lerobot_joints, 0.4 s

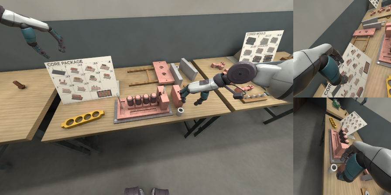R joints 133 76 -121 125 103 -42 -31, 549 -254 158, 0 0 -100, 36 93 0, 46, tips 22 25 153, 30 91 154, 6 91 155. L joints 142 78 -104 101 102 -64 -8, 698 466 378, 0 0 -100, -87 49 0, 53, tips 21 -21 153, 30 -95 155, 6 -95 155. Torso joints 446. Base. Head 0 51. Camera 209 0 616, 63 0 -78, 0 -100 0
{"right_j1.pos": 133.3, "right_j2.pos": 75.6, "right_j3.pos": -120.9, "right_j4.pos": 124.7, "right_j5.pos": 103.3, "right_j6.pos": -41.8, "right_j7.pos": -30.6, "right_grip.pos": 38, "right_thumb_x.pos": 21.6, "right_thumb_y.pos": 25.0, "right_thumb_z.pos": 153.2, "right_index_x.pos": 30.0, "right_index_y.pos": 90.7, "right_index_z.pos": 154.4, "right_middle_x.pos": 5.6, "right_middle_y.pos": 91.1, "right_middle_z.pos": 154.7, "left_j1.pos": 142.1, "left_j2.pos": 78.3, "left_j3.pos": -103.6, "left_j4.pos": 100.5, "left_j5.pos": 102.0, "left_j6.pos": -63.5, "left_j7.pos": -7.6, "left_grip.pos": 45, "left_thumb_x.pos": 21.2, "left_thumb_y.pos": -21.4, "left_thumb_z.pos": 153.2, "left_index_x.pos": 29.9, "left_index_y.pos": -94.9, "left_index_z.pos": 155.0, "left_middle_x.pos": 6.1, "left_middle_y.pos": -94.7, "left_middle_z.pos": 154.7, "t1.pos": 446.0, "forward.pos": 0.0, "left.pos": 0.0, "turn_left.pos": 0.0, "pan.pos": 0.0, "tilt.pos": 51.1}

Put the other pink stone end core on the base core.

{"right_j1.pos": 133.3, "right_j2.pos": 75.6, "right_j3.pos": -121.0, "right_j4.pos": 124.7, "right_j5.pos": 103.2, "right_j6.pos": -41.7, "right_j7.pos": -30.5, "right_grip.pos": 38, "right_thumb_x.pos": 21.7, "right_thumb_y.pos": 25.4, "right_thumb_z.pos": 153.2, "right_index_x.pos": 30.0, "right_index_y.pos": 90.8, "right_index_z.pos": 154.3, "right_middle_x.pos": 5.7, "right_middle_y.pos": 90.5, "right_middle_z.pos": 154.6, "left_j1.pos": 142.1, "left_j2.pos": 78.2, "left_j3.pos": -103.6, "left_j4.pos": 100.5, "left_j5.pos": 102.0, "left_j6.pos": -63.6, "left_j7.pos": -7.6, "left_grip.pos": 45, "left_thumb_x.pos": 21.2, "left_thumb_y.pos": -21.5, "left_thumb_z.pos": 153.2, "left_index_x.pos": 29.9, "left_index_y.pos": -94.9, "left_index_z.pos": 155.0, "left_middle_x.pos": 6.1, "left_middle_y.pos": -94.8, "left_middle_z.pos": 154.7, "t1.pos": 446.0, "forward.pos": 4.7, "left.pos": -69.4, "turn_left.pos": 7.7, "pan.pos": 0.0, "tilt.pos": 51.1}
